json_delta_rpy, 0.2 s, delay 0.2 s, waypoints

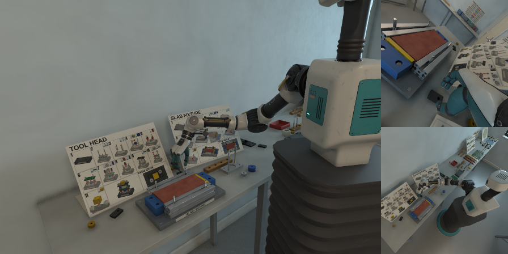R 457 -436 56, 2 1 -100, 77 64 2, 38, tips 15 20 124, 24 73 125, 6 73 125, -10 40 66, -21 39 60. Base. Camera 527 652 664, -11 -93 -35, -99 13 -4

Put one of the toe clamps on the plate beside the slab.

{"arm": {"position": {"x": -0.5, "y": 0.1, "z": -10.2}, "grip": 0.39, "thumb": {"thumb_x": 0.2, "thumb_y": 0.1, "thumb_z": -0.2}, "index": {"index_x": 0.0, "index_y": 0.2, "index_z": 0.0}, "middle": {"middle_x": 0.8, "middle_y": -0.2, "middle_z": -0.3}, "ring": {"ring_x": -0.1, "ring_y": -0.8, "ring_z": -0.4}, "little": {"little_x": 0.7, "little_y": -0.1, "little_z": -0.5}}, "base": {"forward": 0.7, "left": 0.1, "turn_left": 0.1}}
